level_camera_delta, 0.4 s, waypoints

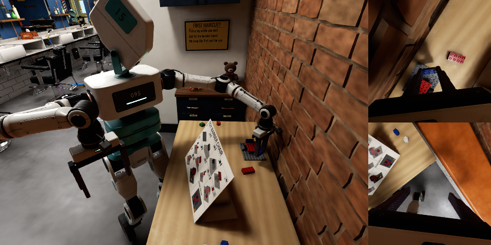R -275 501 450, 0 100 0, -79 0 -62, 128. L 392 747 851, 0 100 0, -81 0 -58, 46. Base. Camera 819, -2 53 85, 100 5 0

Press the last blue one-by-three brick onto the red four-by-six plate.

R500500500 L494488524500533500490 B500500500
